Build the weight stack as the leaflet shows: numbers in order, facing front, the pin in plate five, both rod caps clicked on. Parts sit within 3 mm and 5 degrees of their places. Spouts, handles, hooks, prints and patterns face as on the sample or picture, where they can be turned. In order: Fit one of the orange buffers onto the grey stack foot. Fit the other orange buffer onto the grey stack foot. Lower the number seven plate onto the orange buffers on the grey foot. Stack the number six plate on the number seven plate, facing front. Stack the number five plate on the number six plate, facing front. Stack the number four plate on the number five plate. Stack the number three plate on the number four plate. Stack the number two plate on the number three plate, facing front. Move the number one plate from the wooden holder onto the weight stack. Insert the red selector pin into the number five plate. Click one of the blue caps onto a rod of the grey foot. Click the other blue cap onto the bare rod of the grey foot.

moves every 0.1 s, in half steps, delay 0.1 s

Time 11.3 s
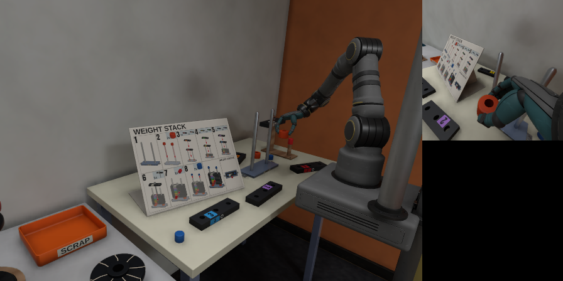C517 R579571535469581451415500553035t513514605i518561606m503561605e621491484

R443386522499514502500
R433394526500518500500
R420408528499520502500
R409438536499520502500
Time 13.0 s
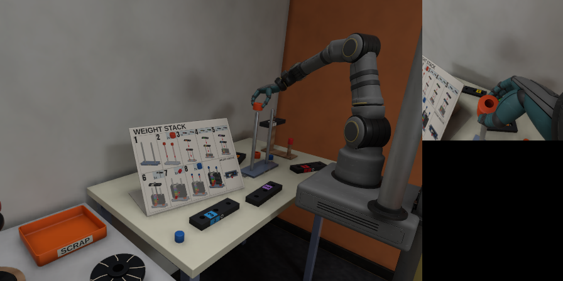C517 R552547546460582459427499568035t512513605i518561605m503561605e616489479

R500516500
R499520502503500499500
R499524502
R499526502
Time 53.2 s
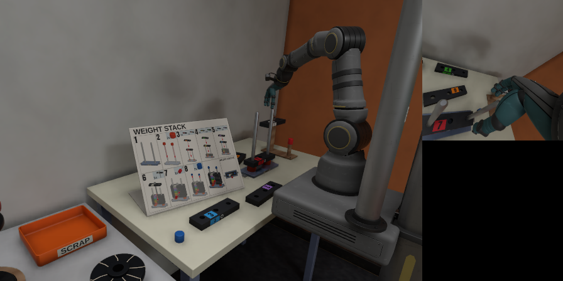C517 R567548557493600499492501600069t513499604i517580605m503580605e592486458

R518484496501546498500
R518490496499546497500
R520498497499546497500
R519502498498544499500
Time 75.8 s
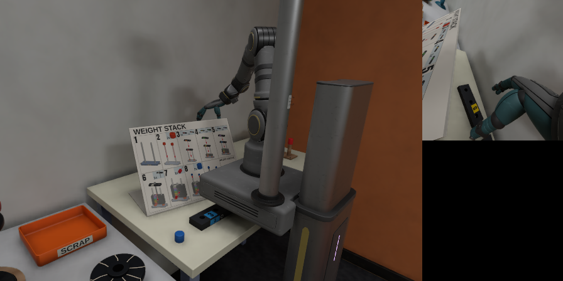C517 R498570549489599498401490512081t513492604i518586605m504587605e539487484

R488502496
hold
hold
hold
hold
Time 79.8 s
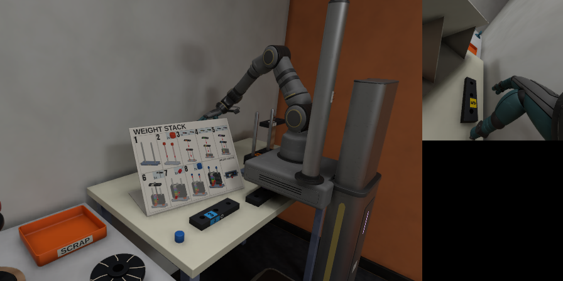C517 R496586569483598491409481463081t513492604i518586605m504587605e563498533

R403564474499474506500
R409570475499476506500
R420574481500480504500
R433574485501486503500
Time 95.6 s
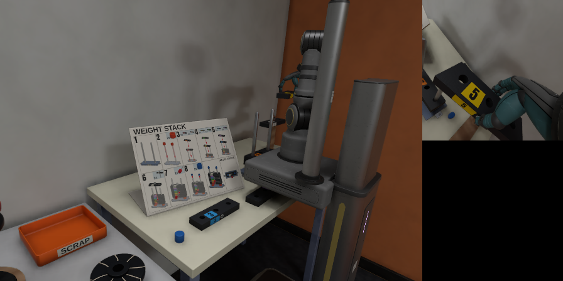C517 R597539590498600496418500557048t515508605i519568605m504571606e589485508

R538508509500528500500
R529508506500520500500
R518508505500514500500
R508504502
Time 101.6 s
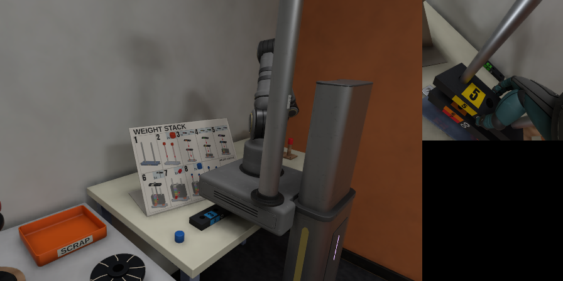C517 R563596558496600497430499572048t514508605i518568606m504571606e550494500

R500532500
R498520499
hold
hold
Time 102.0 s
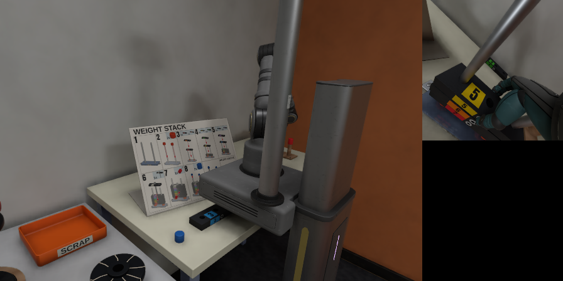C517 R564602559496600497430499572048t514509605i518568605m504571606e551498505

R498502499
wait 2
R498508499t501524496i500484498m500491499
Rt500502500i500498500m500499500
R500506500t500499500i500501500m500501500
R500504500t500499500i500502500m500502500
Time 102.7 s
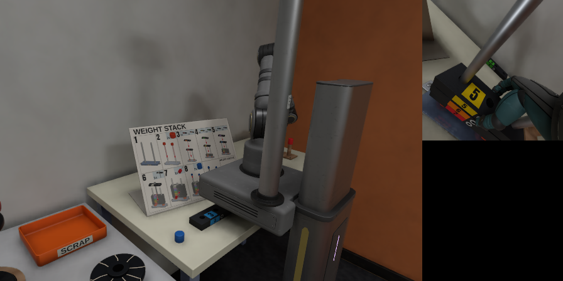C517 R563602558496600497430499572051t514507604i518569606m504571606e551498505

Rt500499500i500502500m500502500
R500500500t500499500i500502500m500503500
R498490499t500492499i500508500m500507500
R497476501t499490500i500513500m500511500
R491448504t499493500i500508500m500507500
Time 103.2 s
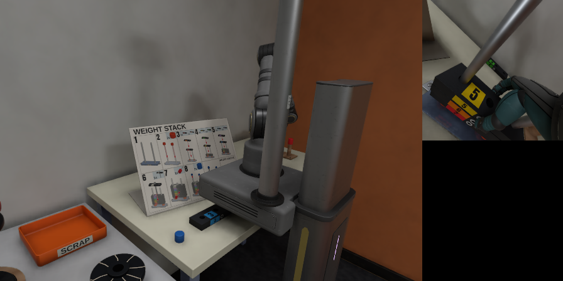C517 R563602558496600497430499572058t514504604i518573606m504576606e551497505

R482422509t499498500i500502499m500502499
R466404518t499502500m500498499
R447402529i500499500m500498500
R427418541501500498500t500501500
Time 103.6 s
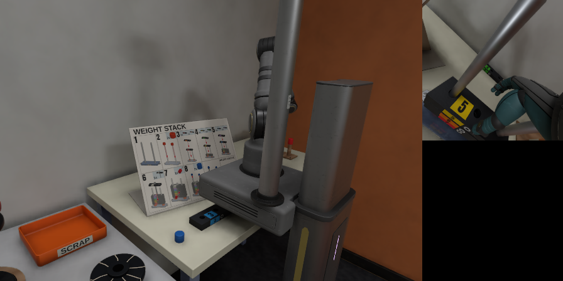C517 R561589560496600497430499572071t513497604i518580605m504581605e549492496

R411438550
R401468559
R398492566501502498500
R401518573
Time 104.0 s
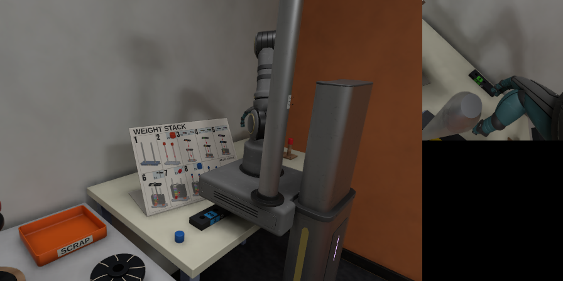C517 R546576568497600497430500572069t513498604i518580606m504580605e545489491

R407538575504502497500
R416556575504502497500
R423566575
R428576573503502499500
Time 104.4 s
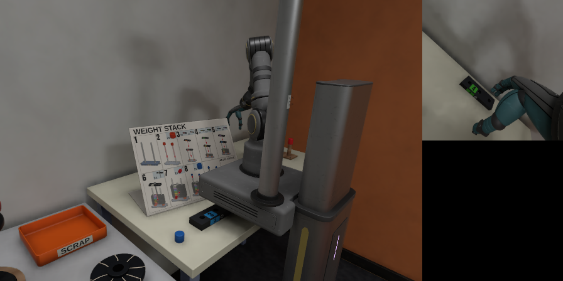C517 R529581581498600498431500573069t513498604i518580606m504580605e539494500

R433582571503502499500
R441590571504504497500
R449596568
R457598561
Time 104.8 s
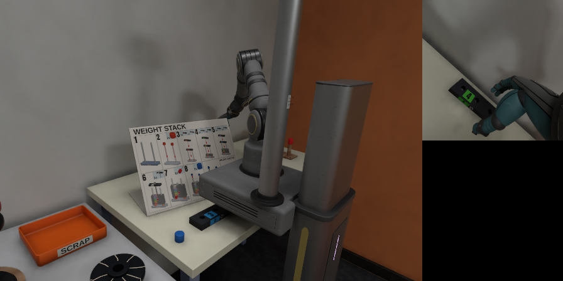C517 R517595594500600499432501574069t513498604i518580606m504580605e533506512

R466594552
R479576536
R489556521e491548522
R498532508
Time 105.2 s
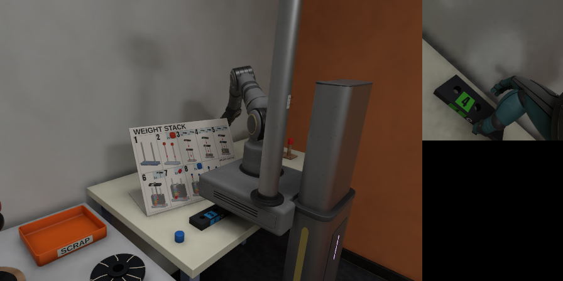C517 R509611604500600499433501574069t513498604i518580606m504580605e530521522

hold
hold
hold
hold
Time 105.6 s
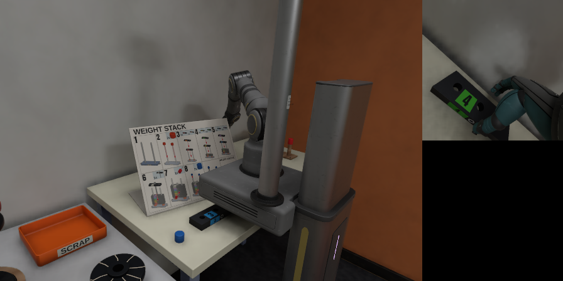C517 R509615605500600500433500574069t513498604i518580606m504580605e529524523

hold
hold
R502504501
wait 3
R499512502
R498524504
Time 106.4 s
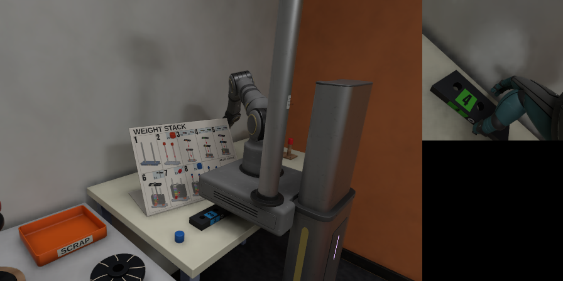C517 R509615605500600500433500574069t513498604i518580606m504580605e529524524

R496536503
R499542502
R500538500
R500532500
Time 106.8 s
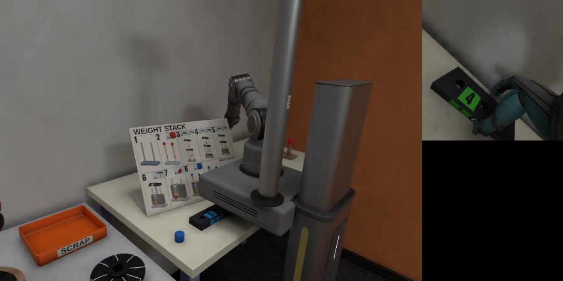C517 R509620606500600500433500574069t513498604i518580606m504580605e530528525

hold
R500510500
hold
hold
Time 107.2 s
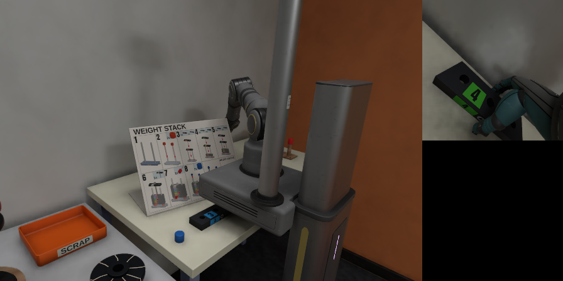C517 R509624606500600500433500574069t513498604i518580606m504580605e530530526

hold
Rt500506500i500496500m500495500
hold
Rt500506500i500496500
Rt500506500i500496500m500495500
Rt500505500i500496500m500495500
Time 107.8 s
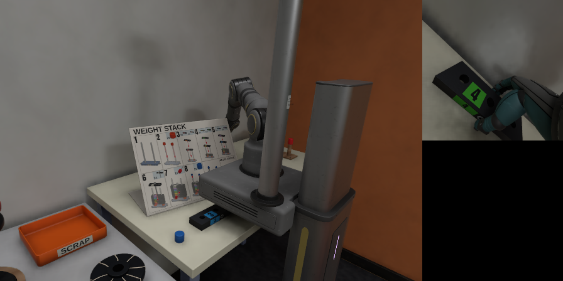C517 R509624606500600500433500574060t513504604i518576606m504576605e530530526

Rt500505500i500496500m500495500
Rt499500500i500496500m499500500
Ri500496500
Rt500501500i500501500m500499500
Rt501517499i500492500m500494499
Rt502532494i499482498m501488498
Rt503541488i499473495m500485497
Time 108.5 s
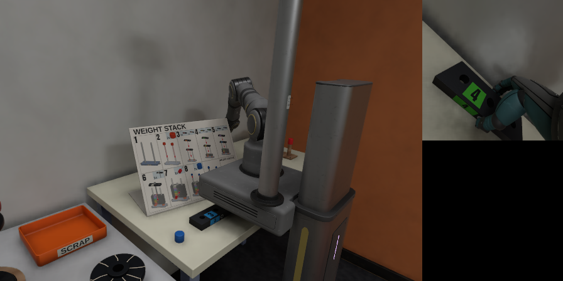C517 R509624606500600500433500574052t513507604i518571606m503573606e530530526

R499500502m500485497
R499494502t503540487i499473494m500483496
R499488502
R499480502
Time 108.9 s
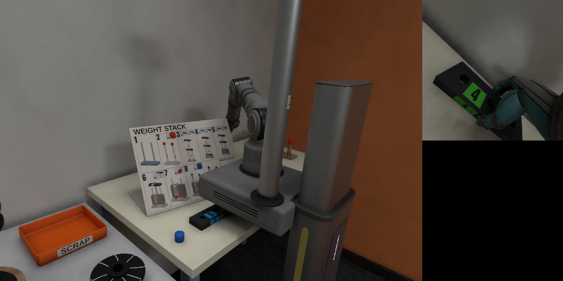C517 R509624605500600500433500574048t513510605i517570606m503572605e530530526

R499468502
R500458500
R501460498
R500464500
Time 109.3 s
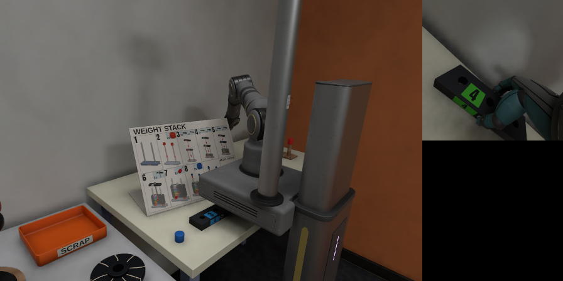C517 R509620606500600500433501574048t513510605i517570606m503572605e530528525

R498476499
hold
hold
hold
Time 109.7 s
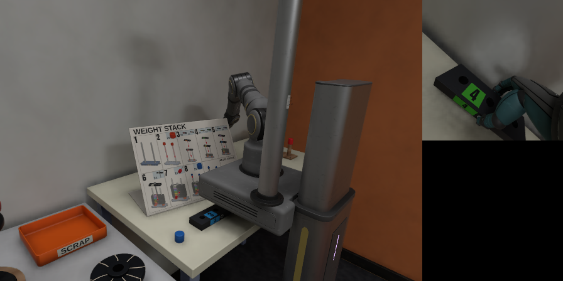C517 R509617606500600500433500574048t513510605i517570606m503572605e529525524

R505482496
R508468493
R518450487
R529436479499498502500
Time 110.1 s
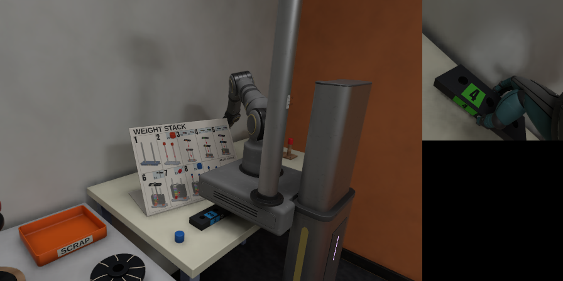C517 R509615605500600500433500574048t513510605i517570606m503572605e530524524

R541418469
R549404462
R554394456499500502500
R560390455
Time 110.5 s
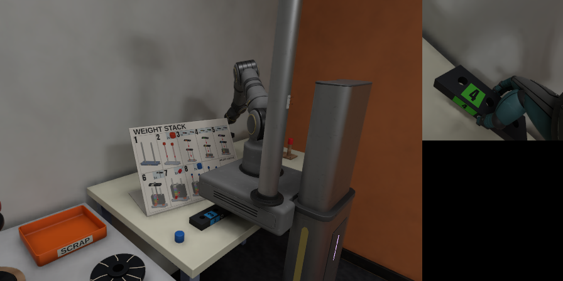C517 R517601600500600500432500574048t513510605i517570606m503572605e533513519

R563390454496500503500t502540487
R563390454
R563392452496498503500
R563392452
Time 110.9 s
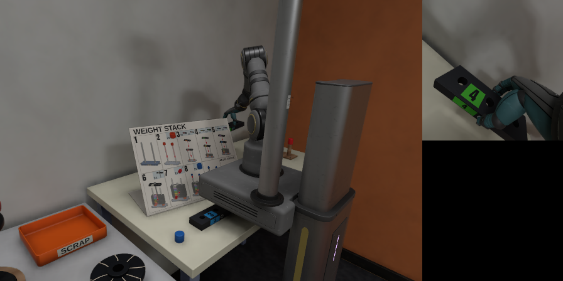C517 R528582592498600499432500574048t513510605i517570606m503572605e537501508

R564392450
R565394448496500503500
R566396447
R567398445496500503500
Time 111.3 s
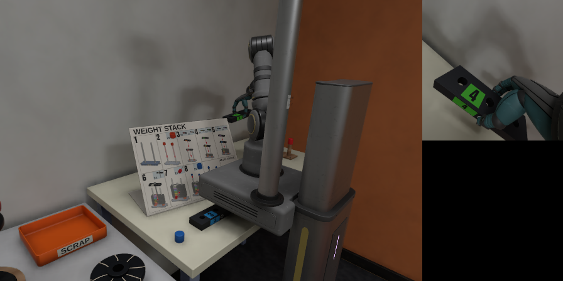C517 R539564583497600498432500573048t512510605i517570606m503572605e542492497

R570404439496498503500
R571412433496498503500
R573428425494498503500
R574446423
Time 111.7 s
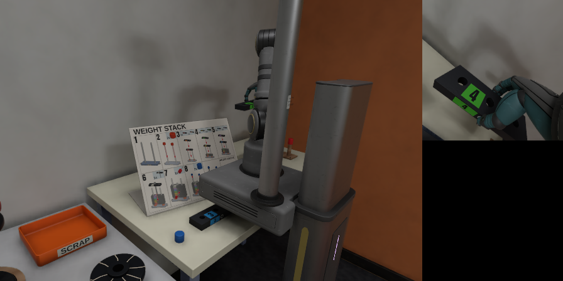C517 R552548572495600496431500573048t512510605i517570606m503572605e546488487

R566476430494498503500
R553502442
R534520461
R518522478
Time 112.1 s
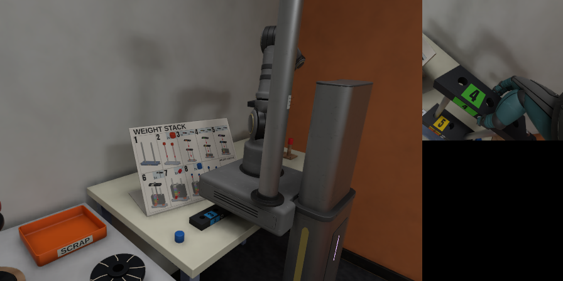C517 R563546560494600493431500572048t512510605i517570606m503572605e549486479

R506514492
hold
hold
hold
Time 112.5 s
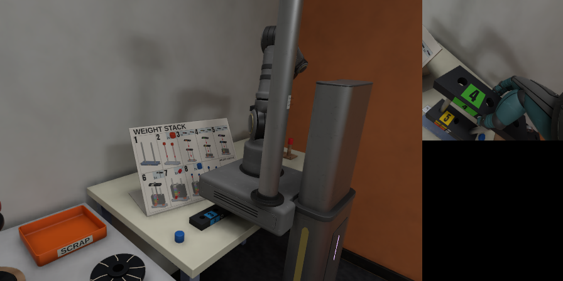C517 R565549558494600493430501572048t512510605i517570606m503572605e549486479

R498494499499500502500t504540486m501484497
R498494499498502504500
R497492501496502503500
R495492502495502504500
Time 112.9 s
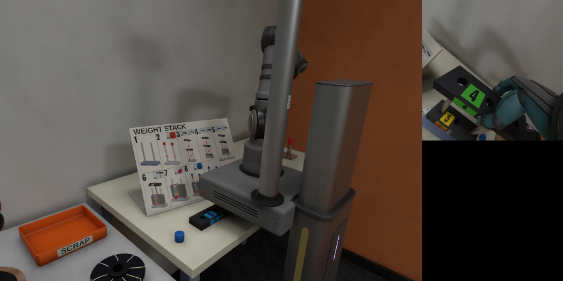C517 R565549558492599492431500572048t512510605i517570606m503572605e549486479

R495494502495502504500
R496502500495502504500
R498508499
R498512499
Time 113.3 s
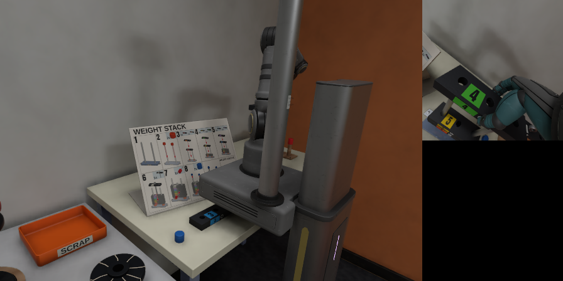C517 R564550558490599489432501573048t512510605i517570606m503572605e549486481

R500514500
R500520500
R500528500
R498536499
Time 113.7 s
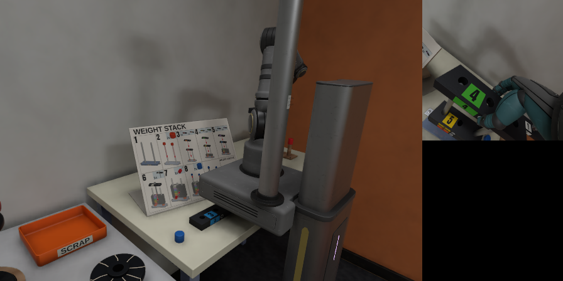C517 R564554558490599489432501573048t512510604i517570606m503572605e549486482

R498540499499500502500
R500546500
R500548500
R500548500
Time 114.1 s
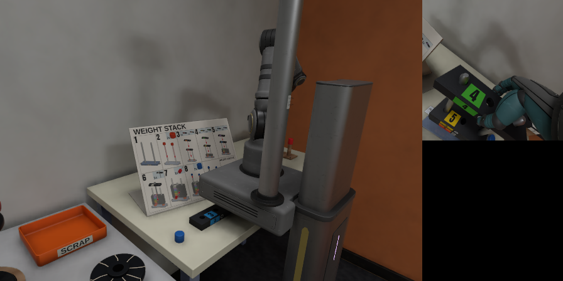C517 R564563558489599489432501573048t512510604i517570606m503572605e549487485

R500552500500500500500
R500550500
R500546500
R500548500
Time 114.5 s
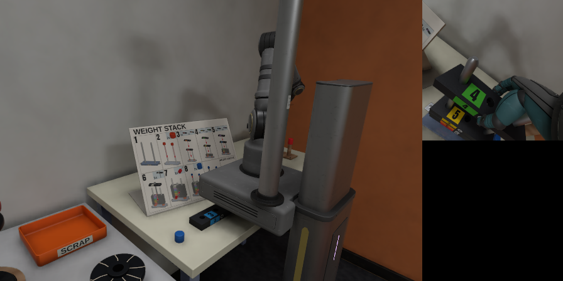C517 R564572558489599489432500573048t512510604i517570605m503572605e549489490

R500552500
R498546499
R500546500502500501500
R500550500501500503500
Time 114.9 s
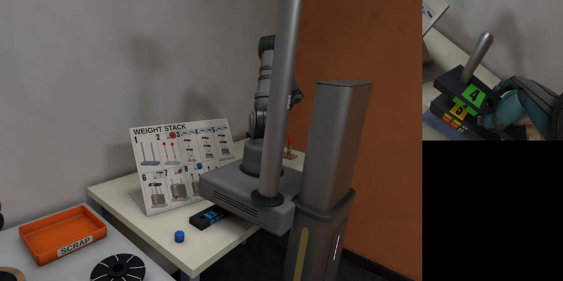C517 R564582558489599489432501573048t512510604i517570606m503572605e550491495

R500546500
R500546500
R500546500
R501538498
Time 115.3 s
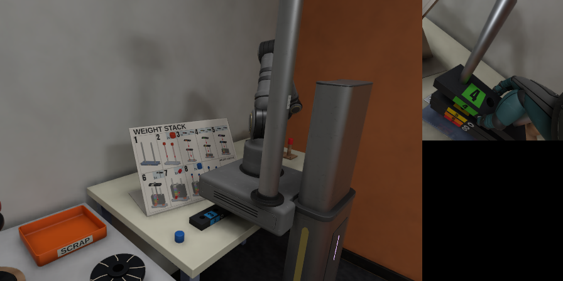C517 R564592558488599489432499573048t513510604i517570606m503572605e551495501

R500530500
R500512500
hold
hold
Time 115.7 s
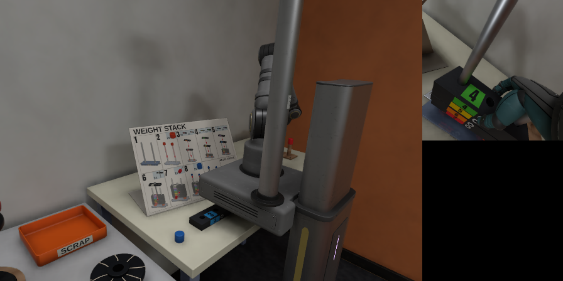C517 R564597558488599490432499573048t512510604i517570606m503572605e552497504

R498508499t503531492i500480496m501488498
Rt501511499i500493500m500496500
R498506499t500499500i500501500m500501500
Rt500499500i500501500m500501500
R498504499t500499500i500502500m500502500
R498500499t500499500i500502500m500502500
R498490499t500495500i500505500m500506500
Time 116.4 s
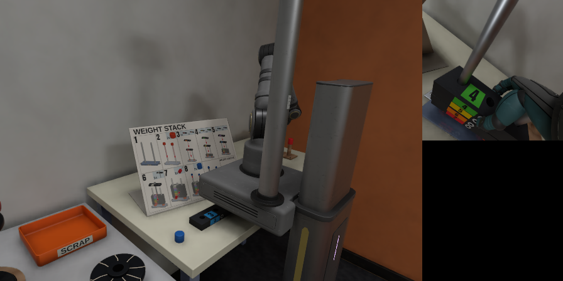C517 R564597558488599490432499573053t512507604i517572605m503574605e552497504

R497474501t500487499i500512500m500510500
R489444503t500490500i500509500m500508500
R477418506t500495500i500504500m500503500
R453404512i500497500m500498500
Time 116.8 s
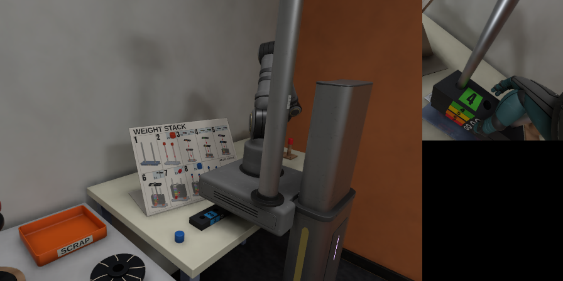C517 R563592558488599489432499573073t512498604i517583606m503583606e551495501

R431406516t500502501m500497500
R407424522
R391444527t500501500
R379468529
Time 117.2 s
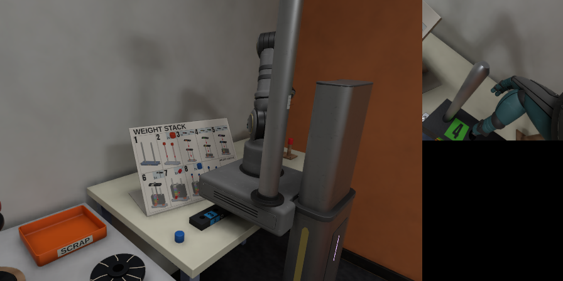C517 R553575561488599489432499573070t512498605i517580606m503581605e547489490

R373482526
R371486514
R371484500
R373478484
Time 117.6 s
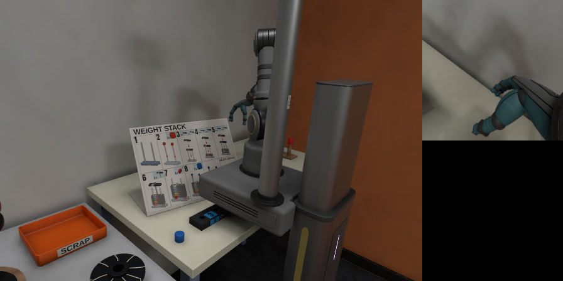C517 R530570565488599489432500573069t512498604i517580606m503581605e543487486

R374474473
R378470461
R381468456
R386466450500500500500
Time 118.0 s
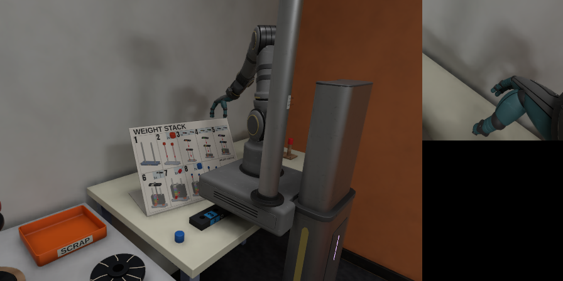C517 R507565561488599489432500573069t512498604i517580606m503581605e542486479

R388462446
R393462442
R395460438
R396460435
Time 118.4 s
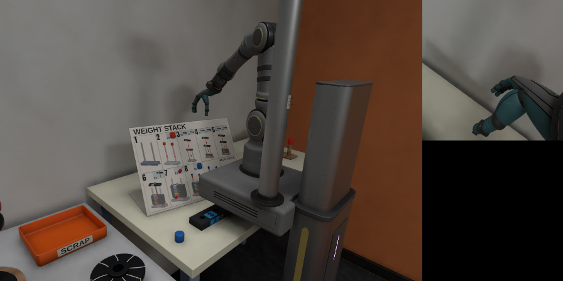C517 R487558551488599489432500573069t512498604i517580606m503581605e542485473

R397458433
R404460434
R412464439
R433472451
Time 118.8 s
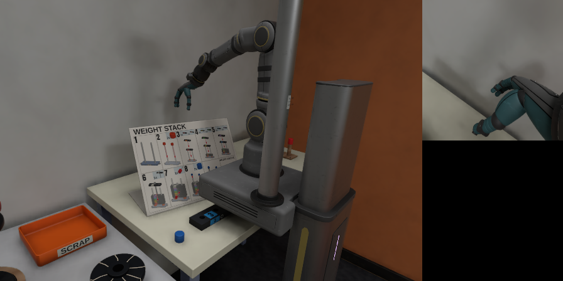C517 R468550539489599490432500573069t512498604i517580606m503581605e542484469

R452482466498500499500
R474492484
R489498494
hold
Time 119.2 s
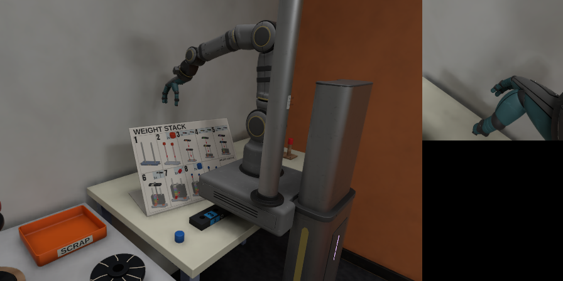C517 R458546532489599489432501573069t512498604i517580606m503581605e541484469

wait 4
R501504503
hold
hold
B499498500
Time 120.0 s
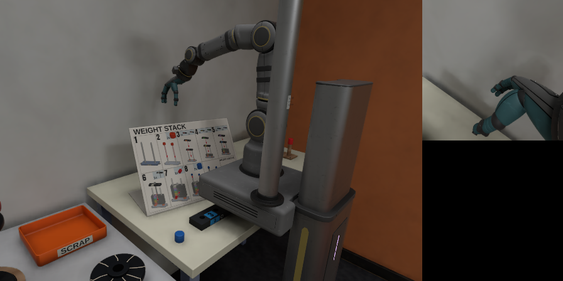C517 R458546532489599489432501573069t512498604i517580606m503581605e541484469

B494492500
B488482500
B481473500
B476465501
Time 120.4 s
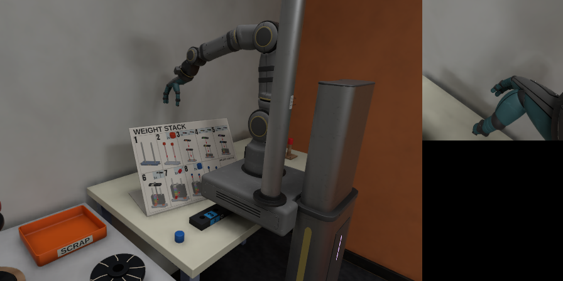C517 R462546532489599489432501573069t512498604i517580606m503581605e545484470

B471458501
R502502501 B467452501
B463447501
B461445501
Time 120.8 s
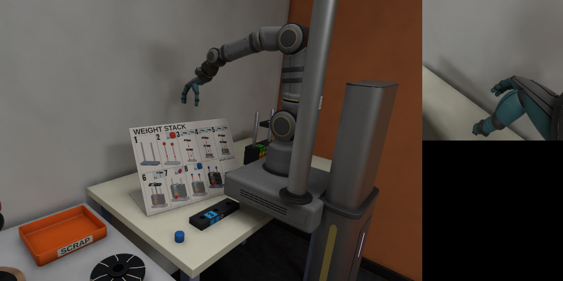C517 R482546537489599489432501573069t512498604i517580606m503581605e565484474

B461444501
B461444501
B463446501
R501502503 B465450500
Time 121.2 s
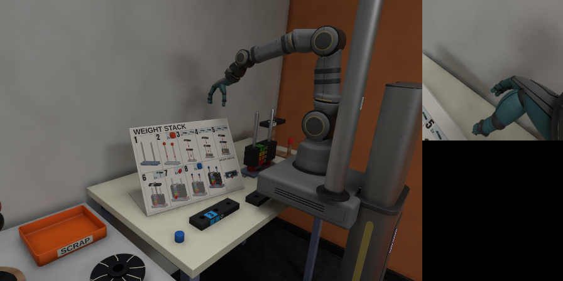C517 R510546543489599489431501573069t512498604i517580606m503581605e593484480

B469455500
B473461501
B479469501
B485478500
